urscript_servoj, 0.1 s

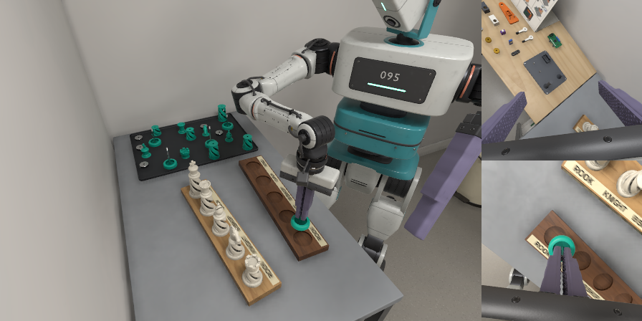R joints 79 21 -76 88 79 -100 64, 485 -75 911, 0 0 -100, 1 -100 0, 5. L joints 116 23 -88 50 92 -81 59, 701 187 1220, 55 -14 -82, 38 -83 40, 128. Torso joints 352. Camera 1008 80 1506, -65 -44 -62, -55 84 -1
servoj([1.3788, 0.3687, -1.3297, 1.5359, 1.3867, -1.7374, 1.1171]) # right
rq_move(246) # right
servoj([2.0228, 0.3977, -1.5362, 0.8736, 1.6136, -1.4084, 1.0277]) # left
rq_move(0) # left
set_torso([0.352])

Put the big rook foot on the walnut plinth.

servoj([1.3562, 0.3182, -1.3473, 1.4803, 1.3509, -1.7007, 1.1105]) # right
rq_move(255) # right
servoj([2.0226, 0.3988, -1.5355, 0.8751, 1.6142, -1.4080, 1.0281]) # left
